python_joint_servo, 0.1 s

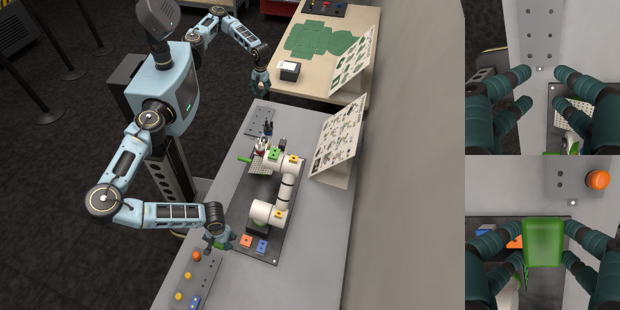R joints 77 99 -104 119 -103 65 32, 319 -436 936, 1 -1 -100, -99 16 -1, 37, tips 18 -26 130, 19 27 131, -19 27 131, -19 -26 131. L joints 85 88 -97 130 -98 81 33, 350 329 1014, 0 1 -100, 99 -16 0, 21, tips 18 19 131, 19 -18 131, -19 -18 131, -19 18 131. Torso joints 805. Base. Camera 486 -736 1896, -17 58 -80, 98 21 -6
right.servo_j([1.337, 1.733, -1.818, 2.076, -1.794, 1.131, 0.554])
right.gripper.move(0.037)
right.move_thumb(0.018, -0.026, 0.130)
right.move_index(0.019, 0.027, 0.131)
right.move_middle(-0.019, 0.027, 0.131)
right.move_ring(-0.019, -0.026, 0.131)
left.servo_j([1.477, 1.538, -1.685, 2.265, -1.715, 1.413, 0.574])
left.gripper.move(0.021)
left.move_thumb(0.018, 0.019, 0.131)
left.move_index(0.019, -0.018, 0.131)
left.move_middle(-0.019, -0.018, 0.131)
left.move_ring(-0.019, 0.018, 0.131)
torso.move(0.805)
base.move(0.000, 0.000, 0.000)

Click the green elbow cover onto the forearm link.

right.servo_j([1.397, 1.659, -1.712, 2.168, -1.741, 1.300, 0.694])
right.gripper.move(0.022)
right.move_thumb(0.018, -0.016, 0.128)
right.move_index(0.019, 0.011, 0.127)
right.move_middle(-0.019, 0.011, 0.126)
right.move_ring(-0.019, -0.012, 0.127)
left.servo_j([1.477, 1.539, -1.685, 2.266, -1.714, 1.412, 0.573])
left.move_thumb(0.018, 0.018, 0.131)
left.move_index(0.019, -0.019, 0.131)
